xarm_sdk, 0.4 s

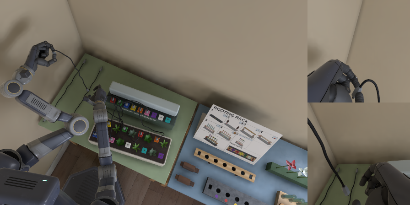R 584 182 204, 8 73 -68, 99 -11 0, 17, tips 17 24 106, 17 70 108, 7 43 74, -10 40 66, -21 39 59. L 572 275 582, 74 -50 -45, -66 -65 -37, 2, tips 17 -35 106, 18 -58 107, 7 -45 62, -10 -43 56, -22 -42 51. Base. Camera 200 -272 1477, 36 7 -93, 40 -91 8
right.set_servo_cartesian([584.5, 182.0, 204.5, -179.9, -47.2, 83.8])
right.set_gripper_position(151)
right.move_thumb(17.4, 24.2, 106.4)
right.move_index(17.3, 69.6, 108.0)
right.move_middle(6.7, 43.0, 73.7)
right.move_ring(-9.6, 40.3, 65.7)
right.move_little(-21.3, 38.8, 59.2)
left.set_servo_cartesian([572.1, 275.3, 582.3, -140.1, -54.4, -79.5])
left.set_gripper_position(16)
left.move_thumb(16.9, -34.6, 106.2)
left.move_index(18.4, -57.7, 107.4)
left.move_middle(6.5, -45.2, 62.5)
left.move_ring(-10.1, -43.3, 55.9)
left.move_little(-21.7, -42.3, 50.9)
base.move(0.0, 0.0, 0.0)

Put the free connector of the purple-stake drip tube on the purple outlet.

right.set_servo_cartesian([587.1, 198.5, 202.1, -179.9, -47.3, 83.8])
right.set_gripper_position(152)
right.move_thumb(17.3, 24.0, 106.4)
right.move_index(17.3, 69.6, 107.9)
right.move_middle(6.7, 43.0, 73.8)
right.move_ring(-9.7, 40.3, 65.8)
right.move_little(-21.2, 38.8, 59.2)
left.set_servo_cartesian([572.2, 275.1, 582.4, -140.1, -54.4, -79.5])
left.set_gripper_position(0)
left.move_thumb(17.2, -41.7, 103.1)
left.move_index(19.6, -49.7, 102.5)
left.move_middle(6.5, -45.1, 61.8)
left.move_ring(-10.5, -42.9, 55.4)
left.move_little(-21.3, -42.3, 51.0)
